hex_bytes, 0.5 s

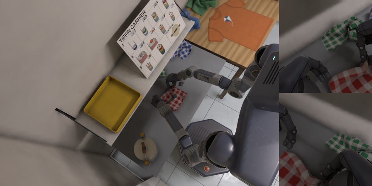R 35 1442 563, -15 94 -30, -90 0 44, 0, tips 15 34 125, 25 46 124, 5 48 126, -10 43 56, -22 42 51. L -32 1420 453, 19 97 18, 71 0 -71, 35, tips 15 -22 125, 24 -72 125, 6 -72 125, -10 -40 66, -22 -39 60. Base. Camera 1484, -12 93 34, 99 13 0

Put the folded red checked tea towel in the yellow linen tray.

800800800800800800FFF8008008008008008008008008008008008008008008008527769DC8018017E2A1F800800800800800800800800800800800800800800800800800800
